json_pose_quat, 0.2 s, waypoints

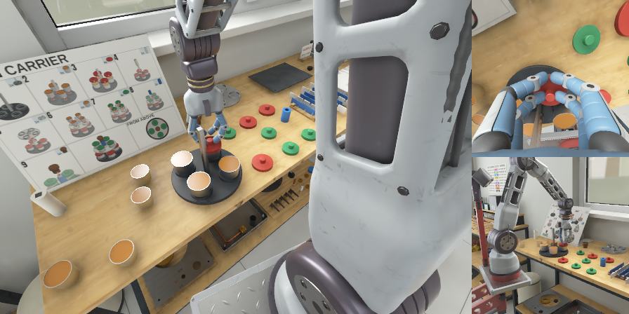R 731 59 74, -1 0 -100, -12 -99 1, 2, tips 19 -10 145, 18 8 144, -18 14 145, -18 -15 145. Base. Camera 304 159 462, 62 -26 -74, -39 -92 0
{"arm": {"position": [0.731, 0.059, 0.074], "rotation": [0.002, 0.998, -0.058, -0.004], "gripper": 0.002, "thumb": [0.019, -0.010, 0.145], "index": [0.018, 0.008, 0.144], "middle": [-0.018, 0.014, 0.145], "ring": [-0.018, -0.015, 0.145]}, "base": [0.000, 0.000, 0.000]}

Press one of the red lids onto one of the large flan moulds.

{"arm": {"position": [0.731, 0.059, 0.079], "rotation": [0.003, 0.998, -0.058, 0.001], "gripper": 0.031, "thumb": [0.019, -0.025, 0.147], "index": [0.018, 0.025, 0.147], "middle": [-0.018, 0.025, 0.146], "ring": [-0.018, -0.025, 0.146]}}
